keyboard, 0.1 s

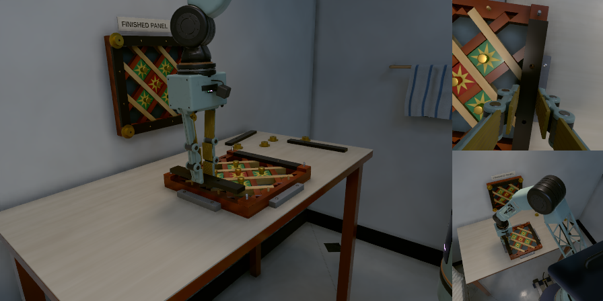R -67 281 752, 1 100 1, -66 1 -75, 29. Base. Camera 359, -1 29 96, 100 3 0

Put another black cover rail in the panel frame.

> x29
